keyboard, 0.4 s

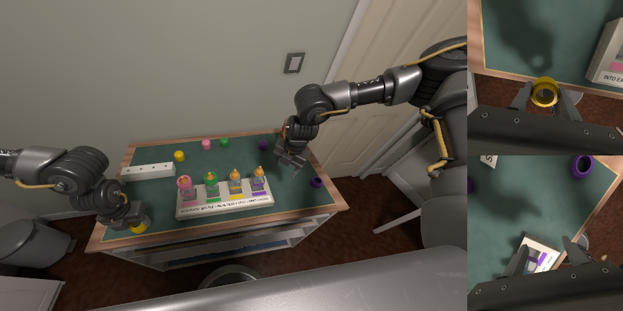R 199 495 367, 0 100 0, 76 0 -65, 67. L -322 547 179, 0 100 1, 99 0 13, 50. Base. Camera 641, 0 75 67, 100 0 0

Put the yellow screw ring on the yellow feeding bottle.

R> d96 f43 w11 q41 L> d96 r40 w14 x5
